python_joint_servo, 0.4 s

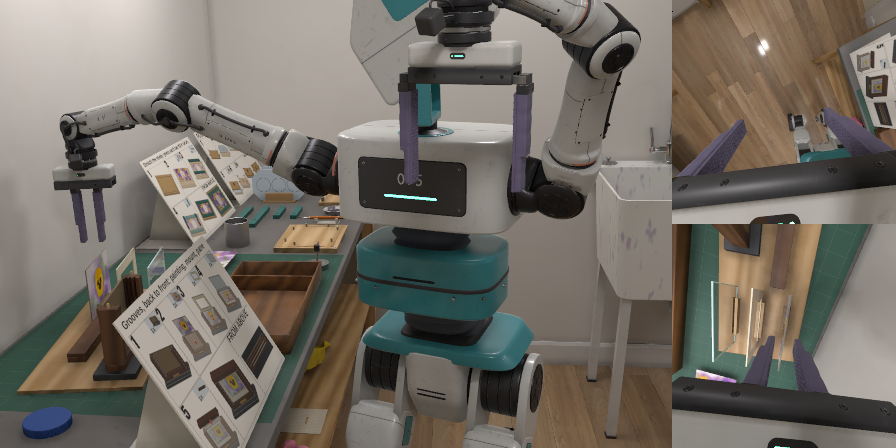R joints 146 56 96 47 30 77 57, 127 -804 190, 0 0 -100, 48 -88 0, 30. L joints 150 17 -134 58 -34 108 -153, 466 204 479, 0 0 -100, 0 -100 0, 128. Torso joints 350. Base. Camera 1379 509 704, -85 -45 -28, -46 89 -4
right.servo_j([2.554, 0.982, 1.672, 0.828, 0.518, 1.337, 1.000])
right.gripper.move(0.030)
left.servo_j([2.626, 0.300, -2.335, 1.010, -0.597, 1.886, -2.677])
left.gripper.move(0.128)
torso.move(0.350)
base.move(0.000, 0.000, 0.000)

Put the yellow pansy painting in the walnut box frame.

right.servo_j([2.491, 1.019, 1.743, 0.872, 0.534, 1.238, 0.998])
